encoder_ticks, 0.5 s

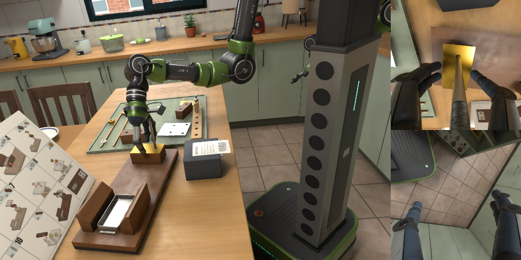R joints 3 -53 126 0 -88 0, 151 -223 856, 42 -2 -91, 91 -4 42, 126, tips 0 -75 146, 12 74 147, -12 74 147. L joints 74 7 100 -33 -85 -126, 153 672 950, 0 -3 -100, -66 75 -2, 54, tips 0 36 145, 12 -35 147, -12 -35 147. Torso joints 738. Base. Camera -565 976 1386, 72 -50 -47, -62 -78 -11
2078,1448,3482,2048,1041,2050,126,0,-75,146,12,74,147,-12,74,147,2885,2126,3187,1678,1076,610,54,0,36,145,12,-35,147,-12,-35,147,738,0,0,2048

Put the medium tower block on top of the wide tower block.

2078,1448,3482,2048,1042,2050,126,0,-75,146,12,74,147,-12,74,147,2884,2132,3212,1679,1050,595,67,0,43,146,12,-41,147,-12,-41,146,738,0,0,2048
